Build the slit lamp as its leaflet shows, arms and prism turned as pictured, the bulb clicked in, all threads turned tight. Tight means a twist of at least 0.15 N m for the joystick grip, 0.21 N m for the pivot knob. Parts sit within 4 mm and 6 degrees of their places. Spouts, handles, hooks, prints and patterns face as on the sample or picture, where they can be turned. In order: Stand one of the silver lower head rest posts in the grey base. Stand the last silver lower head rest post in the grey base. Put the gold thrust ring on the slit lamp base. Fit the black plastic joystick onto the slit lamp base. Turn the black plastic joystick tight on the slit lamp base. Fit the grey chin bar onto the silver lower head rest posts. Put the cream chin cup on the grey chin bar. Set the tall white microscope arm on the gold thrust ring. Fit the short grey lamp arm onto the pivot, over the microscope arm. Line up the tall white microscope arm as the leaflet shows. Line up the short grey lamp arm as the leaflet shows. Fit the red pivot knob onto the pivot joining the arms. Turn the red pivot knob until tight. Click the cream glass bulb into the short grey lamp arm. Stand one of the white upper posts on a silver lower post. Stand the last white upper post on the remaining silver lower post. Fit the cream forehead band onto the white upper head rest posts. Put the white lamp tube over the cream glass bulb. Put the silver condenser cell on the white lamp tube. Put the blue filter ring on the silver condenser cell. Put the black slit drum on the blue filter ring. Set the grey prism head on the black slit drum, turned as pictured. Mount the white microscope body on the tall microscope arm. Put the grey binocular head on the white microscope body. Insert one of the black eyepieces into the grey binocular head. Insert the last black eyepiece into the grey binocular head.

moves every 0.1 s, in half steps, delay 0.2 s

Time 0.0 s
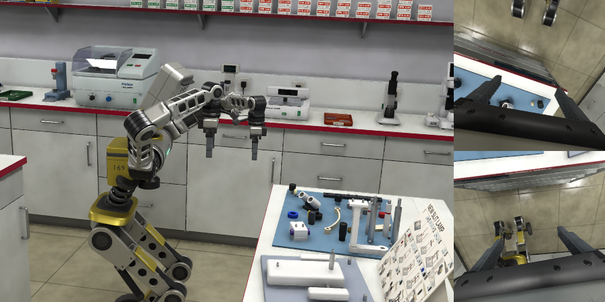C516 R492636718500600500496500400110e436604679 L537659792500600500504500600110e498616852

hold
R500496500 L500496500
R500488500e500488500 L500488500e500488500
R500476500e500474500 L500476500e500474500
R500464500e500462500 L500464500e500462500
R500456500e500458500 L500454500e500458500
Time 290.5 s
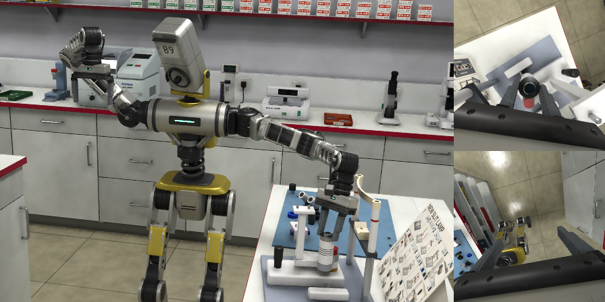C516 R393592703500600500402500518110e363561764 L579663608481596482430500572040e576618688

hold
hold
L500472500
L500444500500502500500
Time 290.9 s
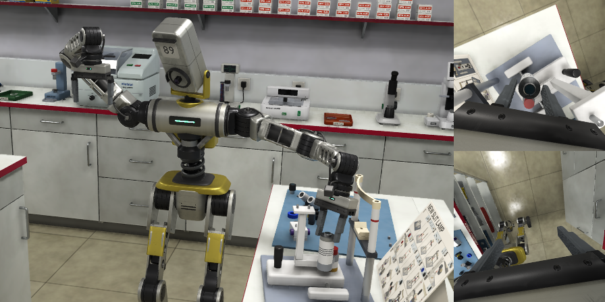C516 R393592703500600500402500518110e363561764 L579664608482597482430500572050e577618688

L500424504500508500500
L503424514501514498500
L504434530501518498500
L507452551501520498500
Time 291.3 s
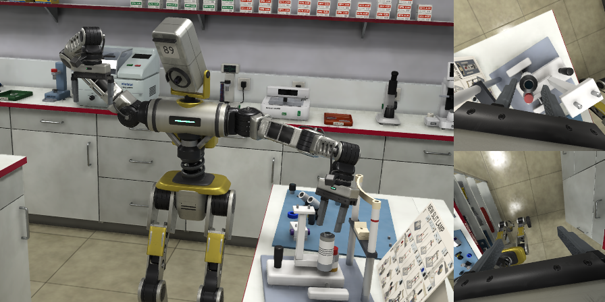C516 R393592703500600500402500518110e363560764 L579652609481597483433500574050e576613687

L511470572500524500500
L513488591500528500507
L514502604502532501500
L512512610502534501500
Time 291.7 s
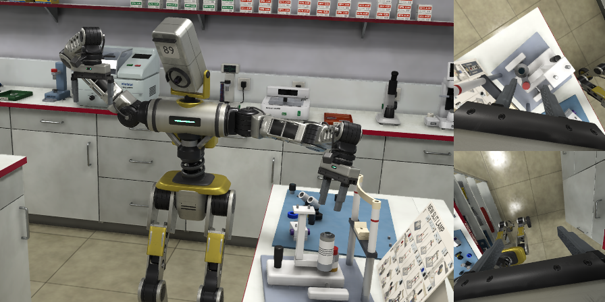C516 R393592703500600500402500518110e363561764 L581643621480597486446501584050e586612699

L507520610502534501500
L503526610502534501500
L498530610501534503500
L495534609503534503500
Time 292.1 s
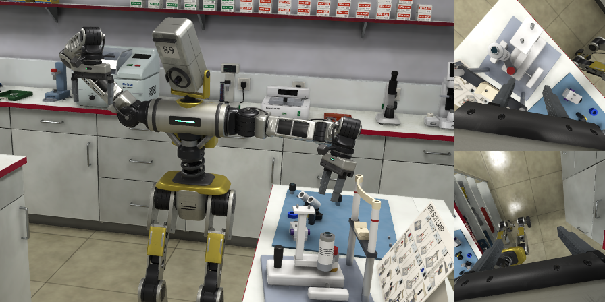C516 R393592703500600500402500518110e363561764 L583645644478597491468501595057e597612720

L490538609503534503500
L487540607502534505500e505478596
L486542605502532505500e498482591
L484542604502532505500e492486584
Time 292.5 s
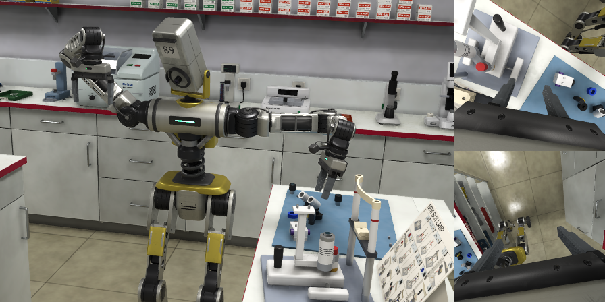C516 R393592703500600500402500518110e363561764 L582653667475597499493500600057e600606742

L484544604504534506500e488486578
L484544604504534506500e484486574
L486542603506534507500e482488568
L488542604506532507500
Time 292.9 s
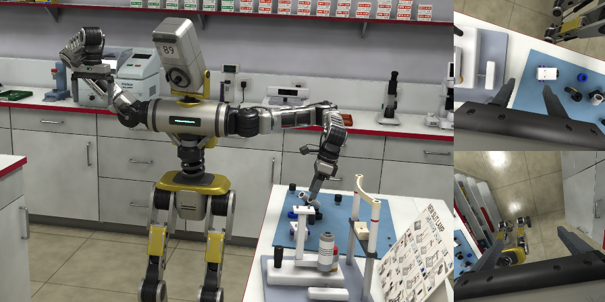C516 R393592703500600500402500518110e363560764 L579662689472596507517498598057e597603760

L488544604505532509500
L490546605505534509500
L493544603505534509500
L495544602506532511500e472492549
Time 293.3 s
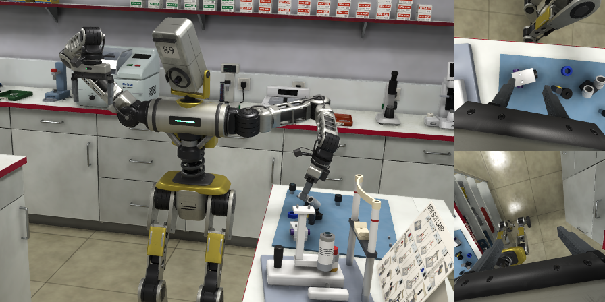C516 R393592703500600500402500518110e363561764 L576672712469594517541497591057e592600774

L497546603505532513500e472496545
L496548601505532513500e475496537
L497552594506530511500e483492523
L498554580506526511500e499476493
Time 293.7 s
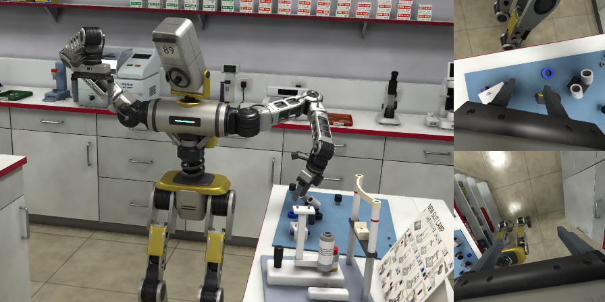C516 R393592703500600500402500518110e363561764 L575681734467590528562498579057e586599783

L500552556504516506500e511472470
L499546532504508502500e518482464
L501530513e515496476
L500514504
